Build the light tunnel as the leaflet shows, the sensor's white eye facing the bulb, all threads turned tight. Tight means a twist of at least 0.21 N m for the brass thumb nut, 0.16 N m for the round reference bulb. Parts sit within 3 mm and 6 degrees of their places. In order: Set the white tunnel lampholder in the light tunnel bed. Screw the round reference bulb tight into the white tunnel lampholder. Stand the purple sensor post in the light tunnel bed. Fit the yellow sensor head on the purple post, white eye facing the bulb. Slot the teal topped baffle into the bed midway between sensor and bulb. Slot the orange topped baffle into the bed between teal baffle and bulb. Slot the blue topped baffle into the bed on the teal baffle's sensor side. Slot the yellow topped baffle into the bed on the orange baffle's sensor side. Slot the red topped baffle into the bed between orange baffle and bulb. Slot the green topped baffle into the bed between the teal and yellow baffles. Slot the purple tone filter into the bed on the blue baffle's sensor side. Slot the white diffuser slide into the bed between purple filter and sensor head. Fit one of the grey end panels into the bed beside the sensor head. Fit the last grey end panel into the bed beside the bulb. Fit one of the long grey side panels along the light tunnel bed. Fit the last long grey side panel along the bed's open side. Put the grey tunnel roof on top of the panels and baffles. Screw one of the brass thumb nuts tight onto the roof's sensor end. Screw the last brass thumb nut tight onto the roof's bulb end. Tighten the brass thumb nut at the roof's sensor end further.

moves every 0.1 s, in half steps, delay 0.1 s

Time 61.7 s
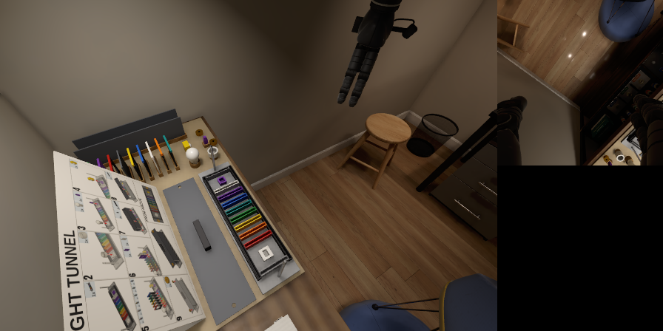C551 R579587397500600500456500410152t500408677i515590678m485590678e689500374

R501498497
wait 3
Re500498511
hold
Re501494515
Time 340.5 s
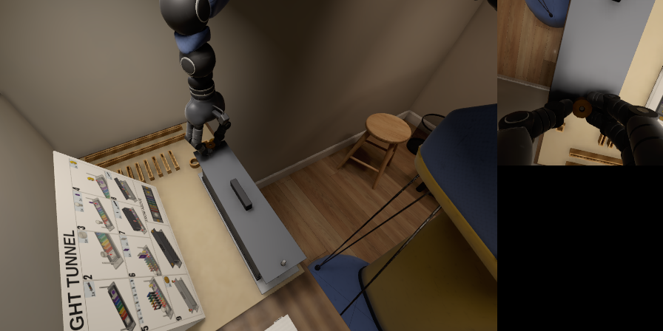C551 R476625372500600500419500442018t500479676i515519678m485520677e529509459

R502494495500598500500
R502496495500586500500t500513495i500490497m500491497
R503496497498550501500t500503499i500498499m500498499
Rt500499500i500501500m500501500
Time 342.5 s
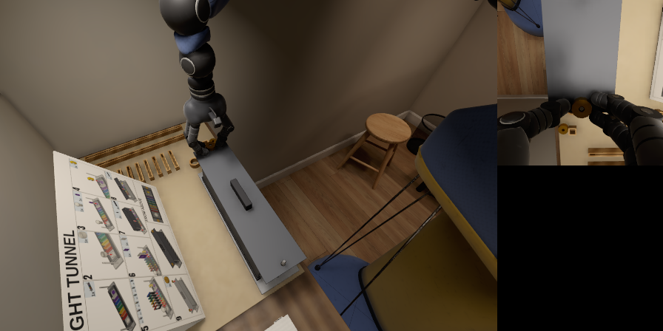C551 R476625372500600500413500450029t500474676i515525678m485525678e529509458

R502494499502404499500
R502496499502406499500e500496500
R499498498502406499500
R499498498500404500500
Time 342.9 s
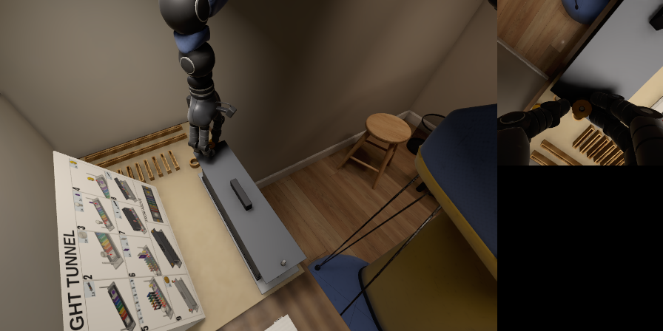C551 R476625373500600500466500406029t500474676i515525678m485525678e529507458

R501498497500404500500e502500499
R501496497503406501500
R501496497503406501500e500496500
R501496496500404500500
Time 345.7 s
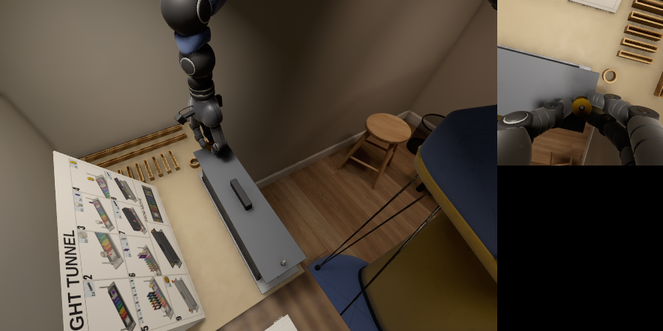C551 R476625372500600500437500578018t500479676i515520677m485518677e527500456

R501496497500536500500t500520491
R501494496500574500500e501502502
R499494496500594500500
R499496496501598502500
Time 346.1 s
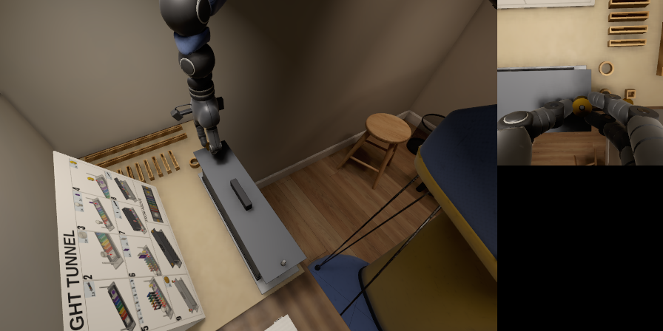C551 R476625371500600500469500595017t500479675i515520677m485518677e527501456

R499494498499600503500e506506504
R499494498498598501500
R500496500498598501500
R500494500500598500500
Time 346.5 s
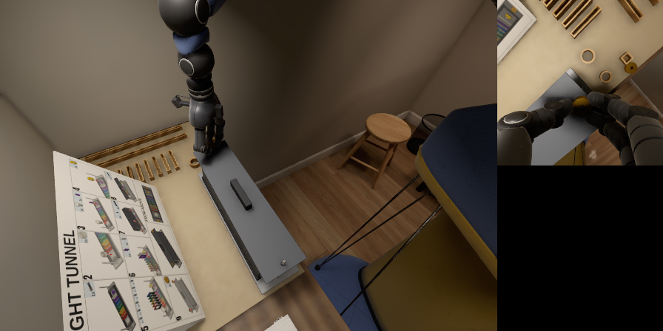C551 R476625371500600500540500592017t500479675i515520677m485518677e527502456

R500494500500598500500e503504503
R500494500498598501500
R501494502499598503500
R501494502501598502500e507504508
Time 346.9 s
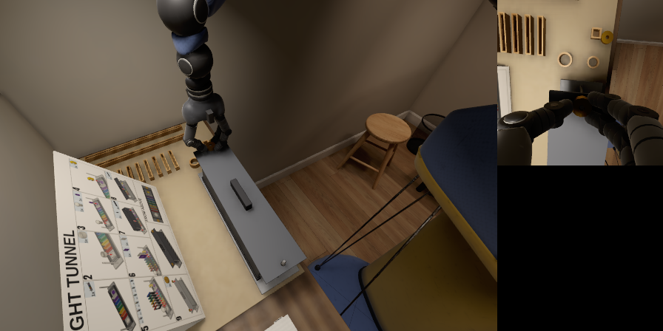C551 R475625371500600500591500542017t500479675i515520677m485518677e527503457

R503494501500598500500
R503494501500600500500
R503494503498600501500e512508509
R505494502499598503500
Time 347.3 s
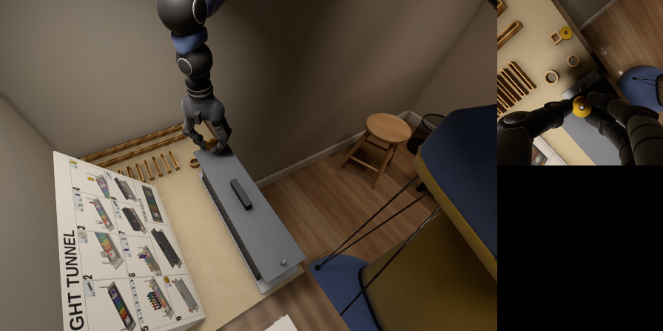C551 R475625372500600500595500470017t500479675i515520677m485518677e527505457

R505494502500598500500
R506494500500598500500e503506503
R506494500500598500500t500519492m500486495
R506494500500598500500
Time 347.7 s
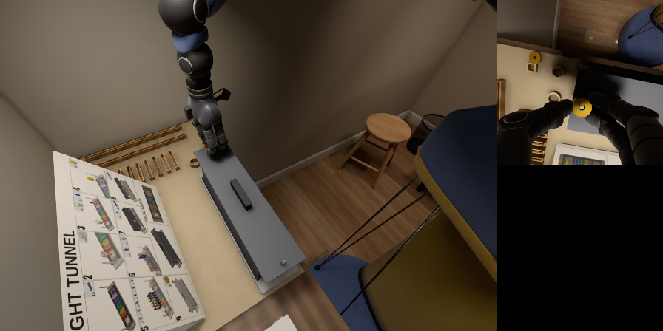C551 R475625372500600500551500414017t500479675i515520677m485518677e528506458

R508494499500598500500e506504506
R508494499500598500500e503500501
R508494497500598500500e503506501
R508494497500598500500e506508506
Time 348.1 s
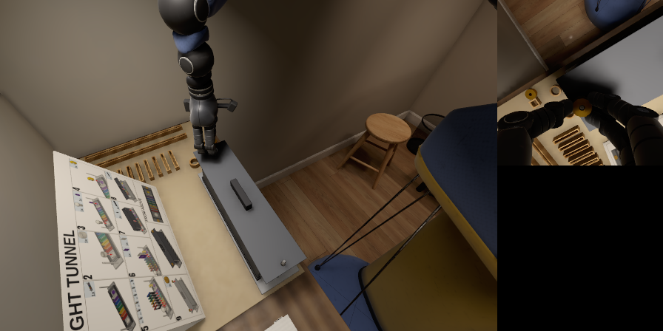C551 R475625373500600500481500402018t500479675i515520678m485518678e529507458

R507494495500596500500e504504505
R507494495500596500500t500518493i500484494
R507494495500598500500
R506494494498598501500e505508502
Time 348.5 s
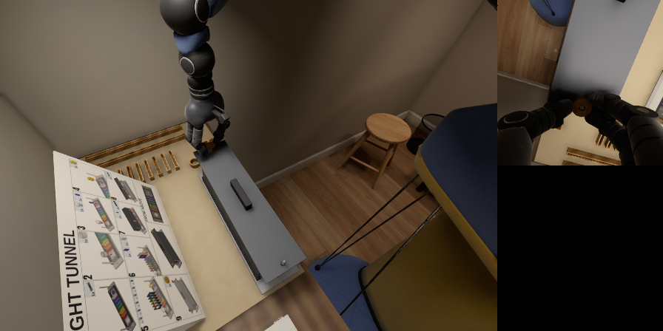C551 R476626373500600500421500439018t500479676i515520678m485518678e529508458

R504494494498598501500e506504504
R504494494500592500500t500513495i500489496m500490496
R504494494500558500500t500505499i500496499m500497499
Rt500499500i500501500m500501500
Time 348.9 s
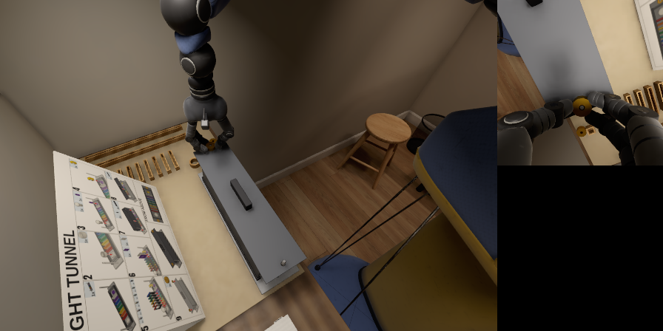C551 R476626372500600501400500502018t500479676i515520678m485518678e529509459

R503494497500502500500t500498500i500502500m500502500
Rt500497500i500503500m500503500
hold
hold
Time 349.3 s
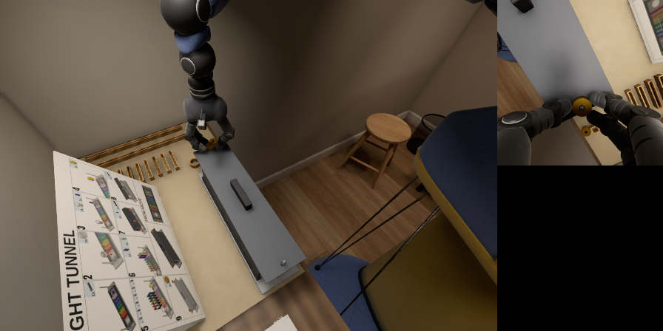C551 R476625372500600500400500506024t500476676i515523678m485521678e529509458

Rt500500499
Rm500500499
hold
R503496497
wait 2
R502496499500460500500
R502496499500420500500m500499500
R502498499502404499500e504498505
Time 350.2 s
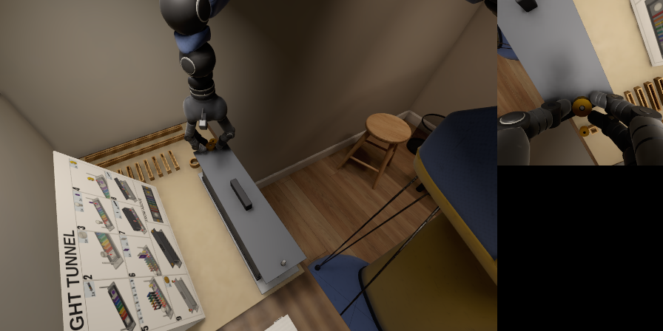C551 R476625372500600500400500494025t500475675i515524678m485522677e529509459

R502498499502402499500
R502496499502402499500e503496503
R502496499500402500500
R500496500500402500500m500500501e503492501
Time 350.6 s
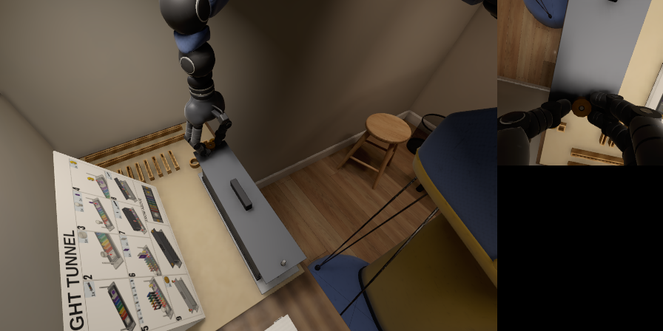C551 R476625372500600500429500430025t500475675i515524678m485522678e529509458

R500496500503402501500
R499498498503402501500
R501500497502402499500t500500501m500502500
R501496497502402499500e500494500
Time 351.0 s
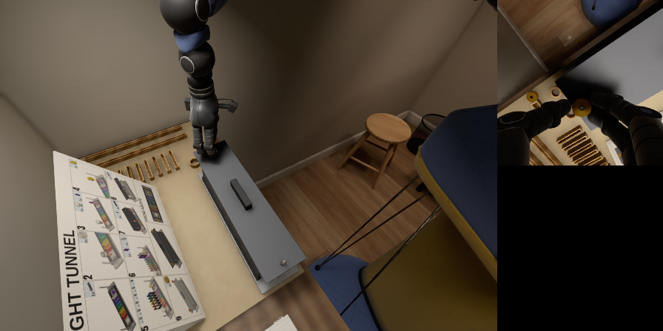C551 R476625373500600500493500400025t500475675i515524678m485522679e529507458

R501496497500402500500t500499501
R501496497500402500500i500501500
R501498497502402499500t500499500m500501500e501494502
R501496496503402501500t500499500
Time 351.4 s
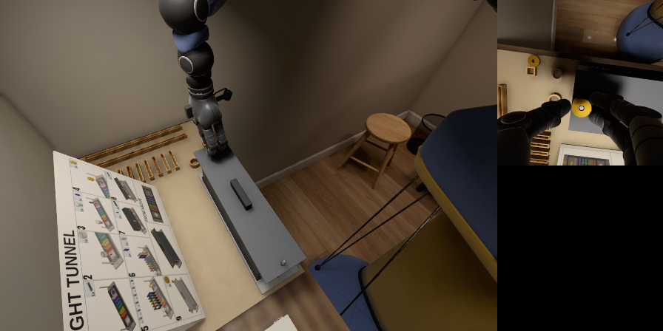C551 R475625372500600500562500421027t500475676i515524678m485524678e529507458

R501496496503402501500
R501496496502402499500e501496502
R503498497502402499500
R503496497500402500500e502494499
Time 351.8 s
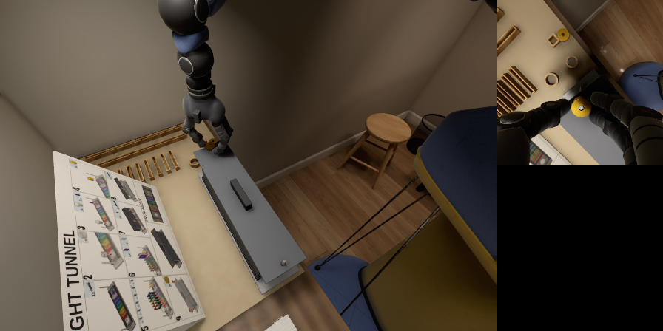C551 R475625372500600500598500482028t500474676i515525678m485525678e528505457

R503498497500402500500
R503496497502402499500
R503496497502402499500e500496500
R503496497500402500500
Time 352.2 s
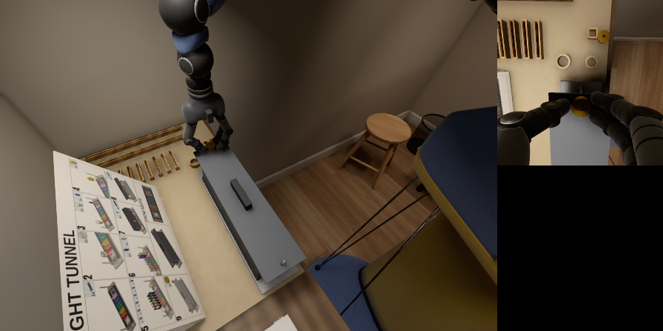C551 R475625372500600500585500552028t500474676i515525678m485525678e527504457

R503496497500402500500
R505498496502402499500e501494502
R505498496502402499500
R506496498500402500500
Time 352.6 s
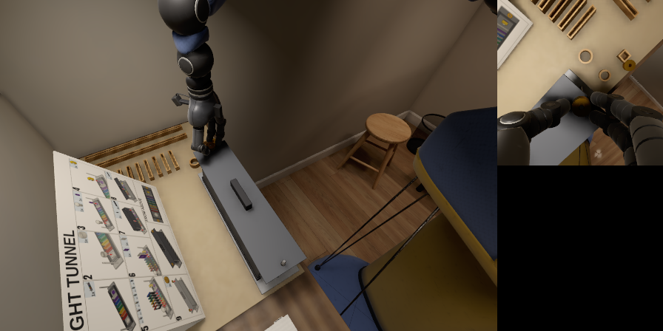C551 R475625371500600500529500596029t500474676i515525678m485525678e527502456

R506496498500402500500t500504500i500495500m500494500e506496504
R504496501502402499500
R504498499502412499500t500504500i500495500m500494500
R504498499500448500500t500501500i500499500m500499500
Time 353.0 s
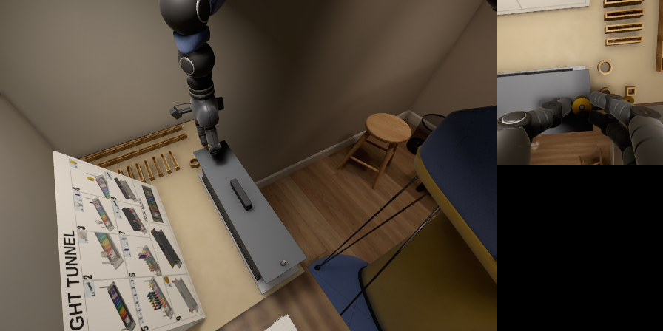C551 R476625371500600500457500591023t500476676i515522678m485521679e527501456

R501496497500482500500t500508497i500493497m500494497
Rt500516494i500486495m500488495
R503498497t500520492i500484494m500485494
R503496497501510502500e503498501
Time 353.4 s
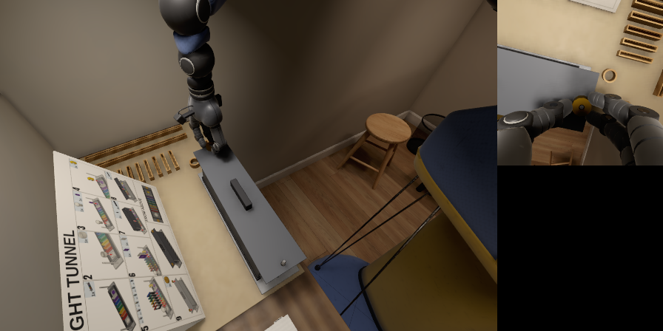C551 R476625372500600500437500578019t500478676i515520678m485519678e527501456

R501496497499544503500i500484494m500486495
R501496496498578501500t500513495i500489496m500490497
R499496496498596501500e503506503
R499496498500598500500t500514495i500488496m500489497
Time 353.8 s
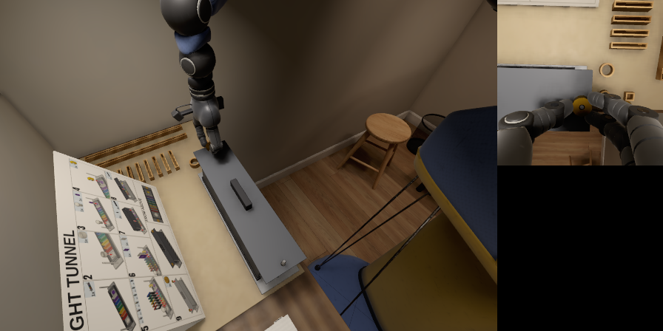C551 R476625371500600500464500593018t500479676i515520678m485518677e527502457

R499496498500598500500t500516494i500486496m500488496
R499496498498598501500t500517493i500486495m500487495e506508504
R500496500499600503500t500516493i500487495m500488495
R500496500500600500500t500515494m500489496
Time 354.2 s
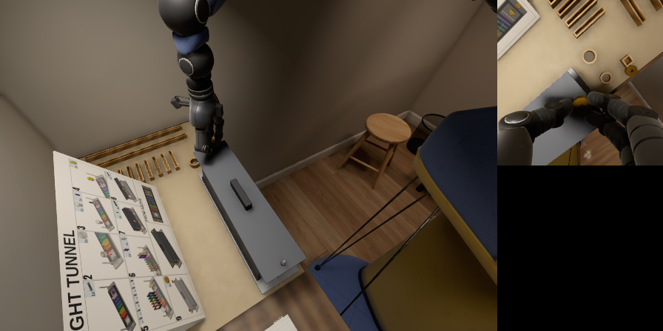C551 R476625371500600500535500594018t500479676i515520678m485518678e527502457

R500496500500598500500e504510505
R500496500498598501500
R501496502499598503500e509506507
R501496502500598500500
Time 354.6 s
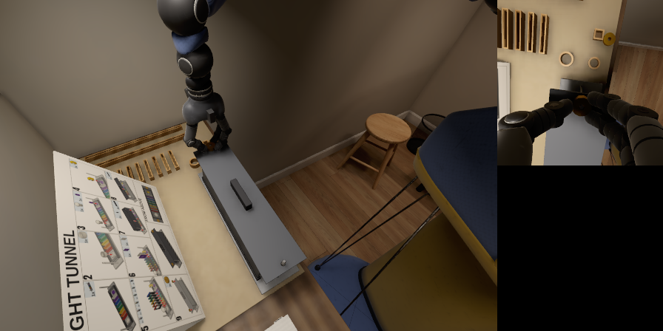C551 R475625371500600500589500546018t500479676i515520678m485518678e527504457

R503498501500598500500
R503498501500598500500e506508506
R503496503501598502500i500488496
R505496502500598500500e506504504
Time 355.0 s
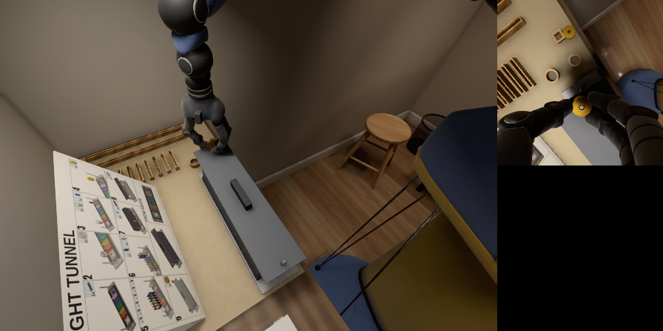C551 R475625372500600500597500476018t500479676i515520678m485518678e528505457

R504496501500598500500
R504496501500598500500
R506496500500598500500e506510506
R506496500498598501500
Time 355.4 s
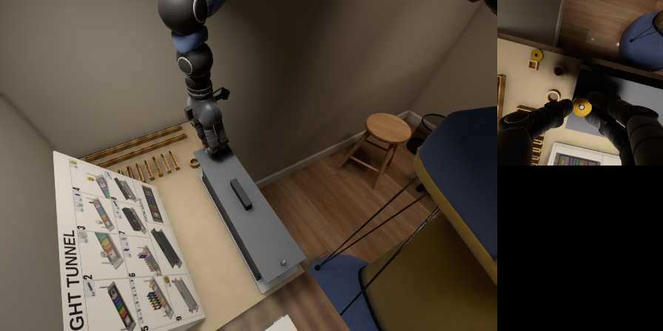C551 R475625372500600500556500417018t500479676i515520678m485518678e528507458

R506496500500598500500e506506506
R508498499500598500500
R508498497500598500500i500488496e503504503
R508496497500598500500m500490496e503504503
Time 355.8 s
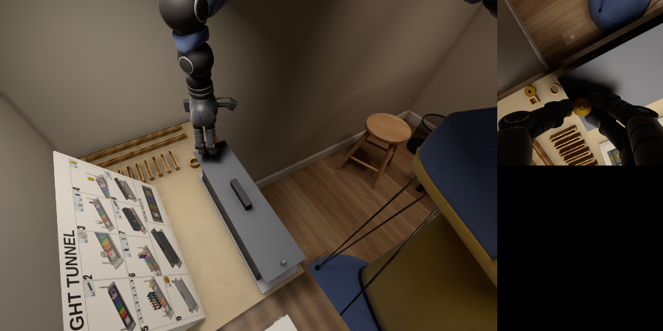C551 R475625373500600500487500401018t500479676i515520678m485518678e529508458

R507496495500598500500e500504500
R507496495500598500500e504508505
R507498495498598501500e506506504
R507496495498598501500e505506502
